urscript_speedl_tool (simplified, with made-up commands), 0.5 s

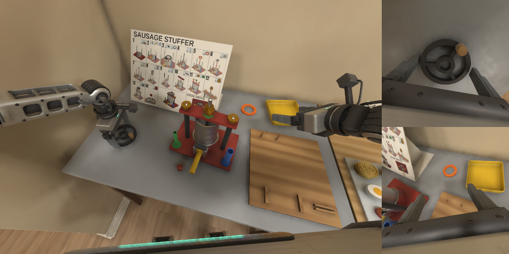R 305 353 311, -23 66 71, 95 0 30, 90. L -278 506 345, 0 100 1, -9 1 -100, 110. Base. Head -4 54. Camera 529, 0 81 59, 100 0 0

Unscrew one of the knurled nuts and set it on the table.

right: speedl(in_tool([0.000, 0.000, 0.000, 0.00, 0.00, 0.00]), a=5)
right: rq_move(46)
left: speedl(in_tool([0.068, -0.003, -0.197, -0.01, 0.01, 0.81]), a=5)
left: rq_move(93)
set_base([0.000, 0.000, 0.000])
set_head([0.00, 0.00])
